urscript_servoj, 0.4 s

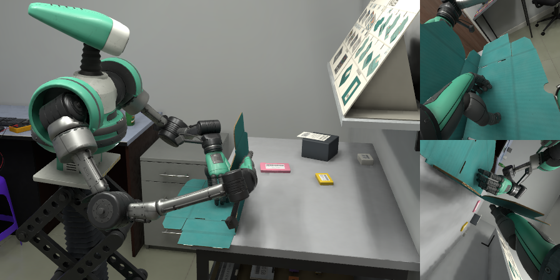R joints 37 25 -2 80 99 -83 -149, 601 -175 138, 77 59 -23, -61 79 -1, 30, tips 55 104 75, 26 144 97, 4 154 100, -17 145 97, -39 121 87. L joints 44 26 -52 111 51 -73 -5, 427 -37 18, 2 -1 -100, -41 91 -1, 63, tips 14 -8 124, 21 -86 126, 4 -87 126, -12 -86 121, -28 -88 109. Torso joints 258. Base. Camera 594 -1384 636, -13 94 -30, 99 13 -1
servoj([0.6517, 0.4395, -0.0361, 1.3981, 1.7342, -1.4464, -2.6002]) # right
rq_move(175) # right
set_thumb([0.055, 0.104, 0.075]) # right
set_index([0.026, 0.144, 0.097]) # right
set_middle([0.004, 0.154, 0.100]) # right
set_ring([-0.017, 0.145, 0.097]) # right
set_little([-0.039, 0.121, 0.087]) # right
servoj([0.7691, 0.4546, -0.9010, 1.9364, 0.8888, -1.2758, -0.0900]) # left
rq_move(88) # left
set_thumb([0.014, -0.008, 0.124]) # left
set_index([0.021, -0.086, 0.126]) # left
set_middle([0.004, -0.087, 0.126]) # left
set_ring([-0.012, -0.086, 0.121]) # left
set_little([-0.028, -0.088, 0.109]) # left
set_torso([0.258])
set_base([0.000, 0.000, 0.0000])

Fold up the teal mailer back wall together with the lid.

servoj([0.8083, 0.3883, -0.0962, 1.1030, 1.6939, -1.4250, -2.5190]) # right
set_middle([0.005, 0.155, 0.099]) # right
set_little([-0.040, 0.123, 0.085]) # right
servoj([0.7489, 0.4604, -0.9072, 1.9262, 0.8830, -1.2497, -0.1018]) # left
rq_move(94) # left
set_thumb([0.015, -0.011, 0.125]) # left
set_middle([0.005, -0.089, 0.126]) # left
set_ring([-0.013, -0.086, 0.121]) # left
set_base([0.000, 0.000, 0.0003])
